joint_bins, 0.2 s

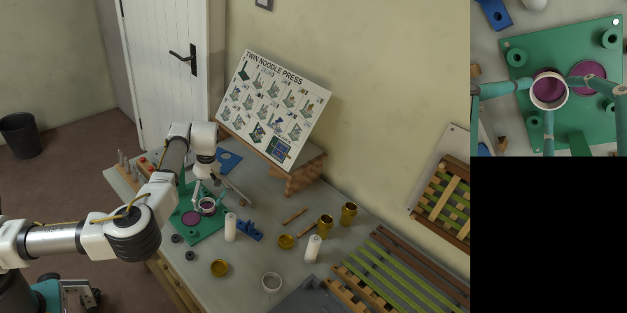R joints 116 29 -95 90 99 -89 -93, 715 -96 45, 0 1 -100, -90 44 0, 52, tips 0 -32 199, 29 17 199, -27 16 199. Torso joints 154. Base. Camera 441 -853 929, 34 69 -64, 91 -41 4

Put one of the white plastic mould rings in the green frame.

127 126 127 125 127 128 128 54 128 128 128 128 128 128 128 128 128 128 128 128 128
